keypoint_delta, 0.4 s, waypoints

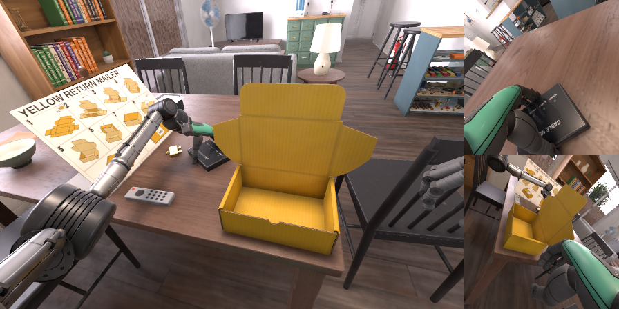R 319 297 208, -18 97 13, -72 -22 66, 34, tips 15 22 124, 21 71 125, 4 71 125, -13 72 122, -27 74 110. L -116 422 575, 0 100 1, -80 0 -60, 96, tips 16 11 124, 21 -106 124, 4 -107 124, -12 -102 121, -28 -101 104. Base. Head 18 22. Camera 1186, -5 60 80, 100 8 0

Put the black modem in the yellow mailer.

R500500500497499503503501497t500500500i500499500m500500500r500500500l500500500 L500497499512500510488501491t499488503i500511502m500505501r500502501l500503502 B500500500
